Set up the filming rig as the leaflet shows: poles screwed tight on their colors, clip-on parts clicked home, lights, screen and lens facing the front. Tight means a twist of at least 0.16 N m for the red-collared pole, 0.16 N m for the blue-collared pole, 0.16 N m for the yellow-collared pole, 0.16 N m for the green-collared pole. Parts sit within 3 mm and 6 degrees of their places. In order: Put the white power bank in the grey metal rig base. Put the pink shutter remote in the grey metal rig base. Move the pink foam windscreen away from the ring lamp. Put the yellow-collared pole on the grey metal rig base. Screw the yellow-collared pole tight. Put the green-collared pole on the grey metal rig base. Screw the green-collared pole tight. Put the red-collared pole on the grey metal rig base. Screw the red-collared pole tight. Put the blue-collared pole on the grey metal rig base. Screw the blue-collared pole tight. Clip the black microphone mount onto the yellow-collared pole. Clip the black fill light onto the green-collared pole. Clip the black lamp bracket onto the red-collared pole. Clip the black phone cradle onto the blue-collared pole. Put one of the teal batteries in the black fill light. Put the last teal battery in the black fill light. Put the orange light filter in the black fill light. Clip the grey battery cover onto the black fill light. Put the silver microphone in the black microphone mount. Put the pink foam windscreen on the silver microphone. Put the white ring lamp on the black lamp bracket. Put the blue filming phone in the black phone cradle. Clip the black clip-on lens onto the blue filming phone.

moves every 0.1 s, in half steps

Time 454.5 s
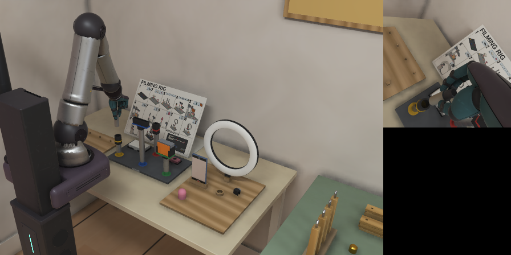C528 R417703659498600502507498600014t514530624i523559625m505559625r490543556l478542551e418581575

R496560500
R499546498t502517495
R498530496t502512497i499493498m501495498
hold
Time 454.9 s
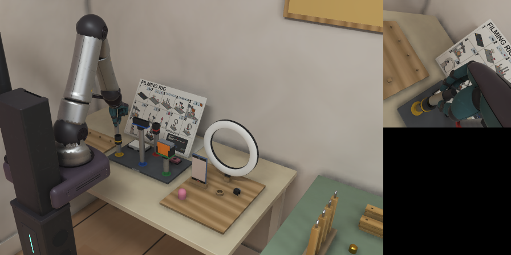C528 R417711659498600502507498600014t514530624i523559625m506559625r490543556l478542551e417584584

hold
R501498497
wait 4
R501498497
hold
hold
R506500499493500508500
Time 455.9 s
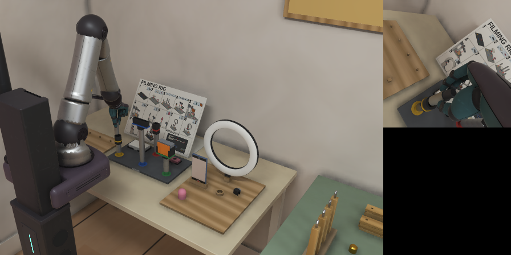C528 R417711659499600502507498600015t515529624i524559625m507559625r490543556l478542551e417584585

R511502503485500514500
R517502507479500520500
R517502507479500520500
R512504505
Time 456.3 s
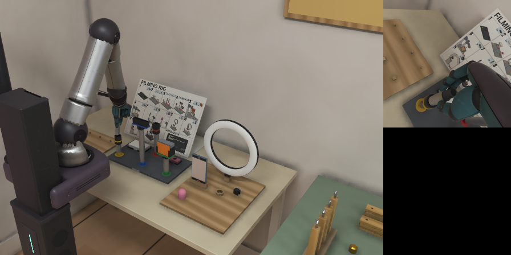C528 R419712660489599492507509599015t515529624i524559625m507559625r490543556l478542551e429588583

R504506500493500508500
R499508498
R499508498t501514496i499492497m499495497
R502506499t502516495i498491497m499494497
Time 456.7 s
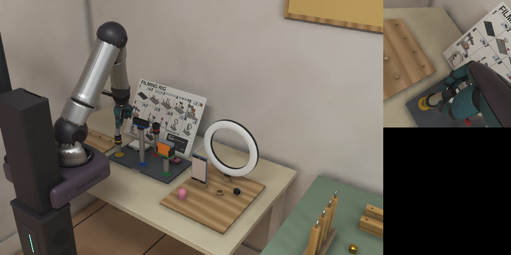C528 R419713660485598489507512599015t515529624i524559625m507559625r490543556l478542551e434590584

R504504500t502518494i498490496m499493496
R505500502
R504500500504500498500
R498500496509500491500
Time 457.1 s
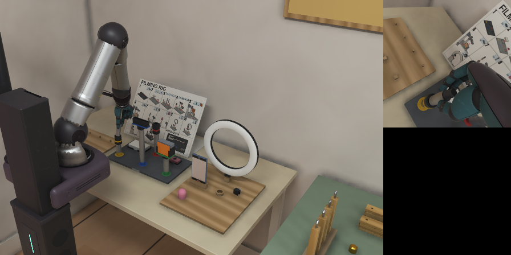C528 R420714660486598489507512599014t515530624i524559625m506559624r490543556l478542551e434590585

R490500489514500484500
R484500486519500479500
R485500483520500478500
R491500487516500483500
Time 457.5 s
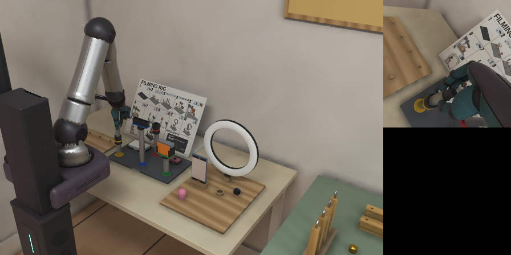C528 R418715659496600498508502600014t515530624i524559625m506559624r490543556l478542551e421587587

R496502493
hold
hold
Rt501512497i498492497m500495498
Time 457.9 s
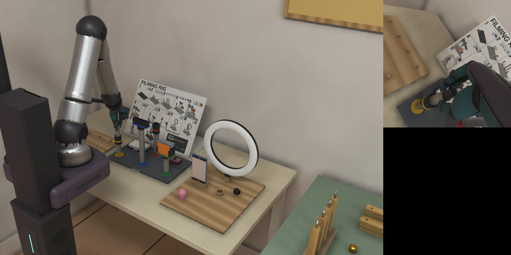C528 R418715659500600502508498600014t515530624i524559625m506559624r490543556l478542551e416586589

hold
hold
R501504497
R503512496
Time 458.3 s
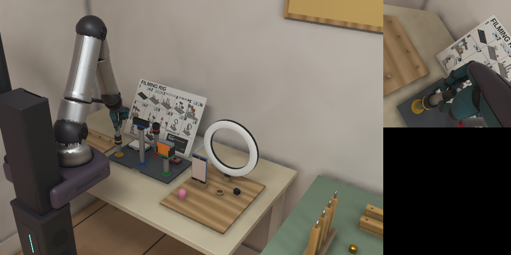C528 R418715659500600502508498600015t514529624i523559625m506559625r490543556l478542551e416586589

R503516496
R501518497
hold
hold
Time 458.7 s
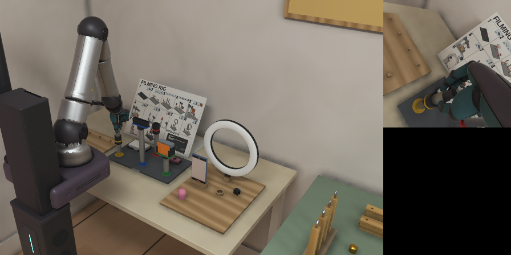C528 R418718659500600502507498600015t514529624i523559625m506559624r490543556l478542551e416588592

hold
hold
R501500497t501506498i500496499m500498499
Rt500499500i500499500m500499500
Rt500498500i500502500m500502500
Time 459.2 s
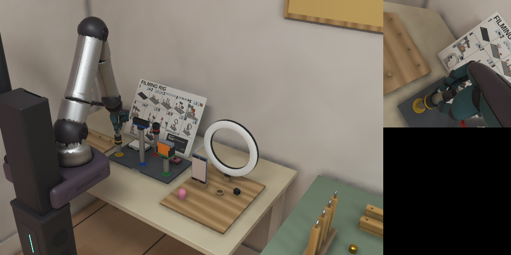C528 R418719659500600502508498600016t514528624i524559625m506559625r490543556l478542551e416588592

Rt500496500i499504500m500504500
R501498497t500492500i500511500m500512500r500499502l500499501
Rt501493500i500510500m500511500r500500504l501497503
Rt501497500r500499504l500499504
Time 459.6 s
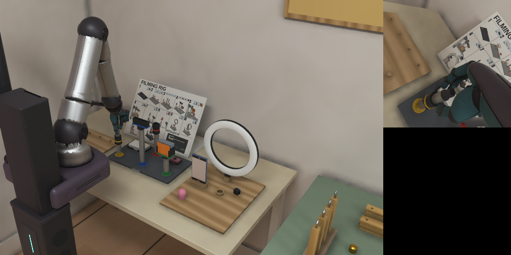C528 R418719659500600502508498600033t514521624i523569625m506569625r490542558l478541552e416588592

Rr500497504l500499503
R501492497t500501500r500498504l500501504
R501484497r500499505l501499504
R501470497l501499504
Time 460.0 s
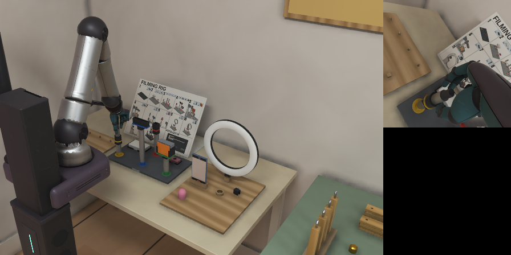C528 R418718659500600502508498600035t515521624i523571625m506572625r490540564l478540557e416587591

R501460497
R501452497r500500501
R498452496
R501456497
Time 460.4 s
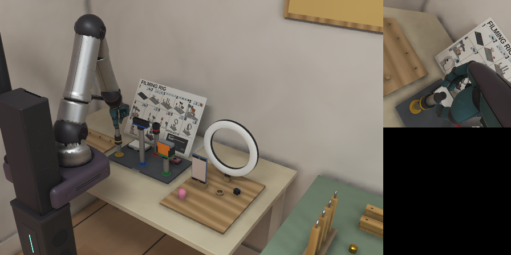C528 R418710659500600502508498600035t515521624i523571625m506572625r490540566l479539559e415584584

R499464498
R502476499
R501486497
R501494497
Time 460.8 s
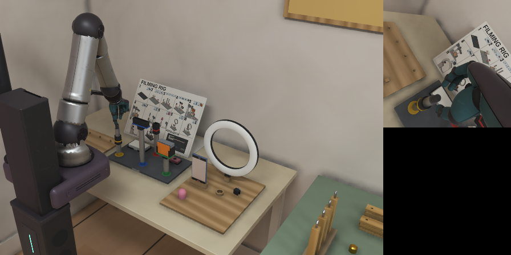C528 R418706659500600502508498600035t515521624i523571625m506572625r490540566l479539559e415582580

hold
hold
R500480496t500494500i500507500m501507500
R504460494t500491500i500510500m501509500
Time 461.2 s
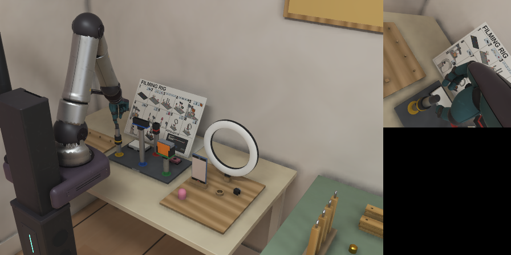C528 R418704659500600502508498600042t515519624i523575625m506575625r490540566l479539559e415582579

R510434488500502500500
R519422481500504500500t500496500
R539418471500506500500
R556424460500508500500e504486408
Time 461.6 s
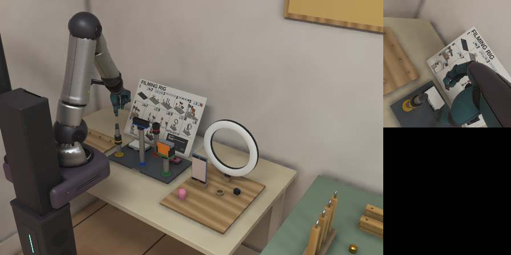C528 R422691655501600502510498599053t515513624i523581625m507581625r490540566l479539559e416578566

R577438453499512503500m500500501e499490420
R595456449499516503500e498494436
R609476450499520503500e510500454
R619492452500524500500e520502469
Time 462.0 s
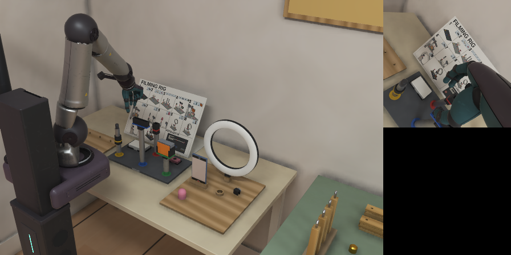C528 R438684647500600502520498598053t515513624i523581625m507581626r490540566l479539559e417577554

R619506452500524500500
R617514451499526498500
R610520443498526501500
R605524437498528501500
